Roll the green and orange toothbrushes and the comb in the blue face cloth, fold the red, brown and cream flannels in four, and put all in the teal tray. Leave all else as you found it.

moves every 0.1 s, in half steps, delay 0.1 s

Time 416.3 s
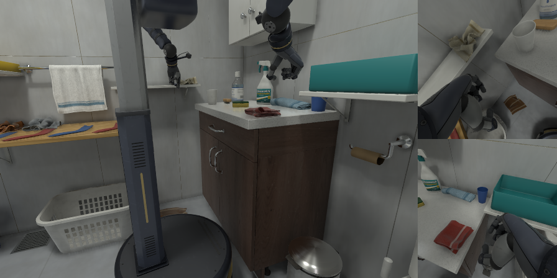C515 R562502434484587547595500533016t517525607i517568608m507544574r490540566l478539559e539416337 L452515572500599488499488401025t517481607i517425608m506456574r490460566l479461559e408401580

L494582488507498500500
L491584489507498500500e569578520
L491586489507498500500e557582509
L488586486507498500500e547586497
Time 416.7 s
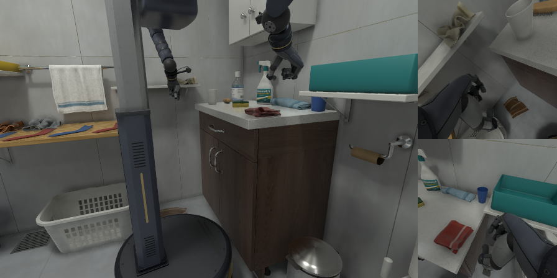C515 R562502434484587547595500533016t517525607i517568608m507544574r490540566l478539559e539416337 L450532571500600493500493400025t517481607i517425608m506456574r490460566l479461559e423418585

L490582490507498500500e535582489
L491574491507498500500e521576481
L493564493507498500500e514564481
L495544494e509544484
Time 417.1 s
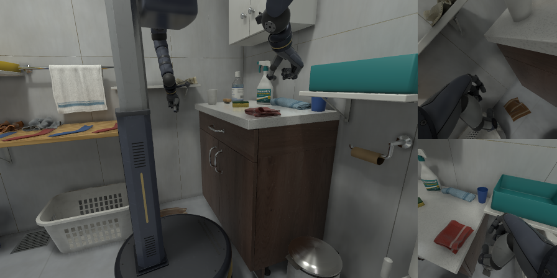C515 R562502434484587547595500533016t517525607i517568608m507544574r490540566l478539559e539416337 L448549569500600499501499400025t517481607i517425608m506456574r490460566l479461559e429434582

L497526498e503524490
L497512498502500501500
hold
hold
